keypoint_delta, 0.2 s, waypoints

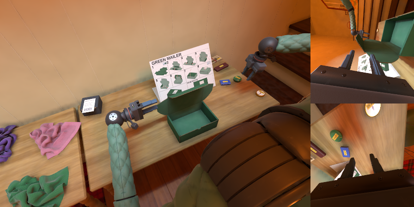R 486 729 820, -22 97 5, 22 10 -97, 44. L -72 639 560, 93 1 38, -7 99 15, 46. Base. Camera 1659, -8 75 66, 99 11 0

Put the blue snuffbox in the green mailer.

R483531583494499532494497456 L500500500500500501500500499 B499501500
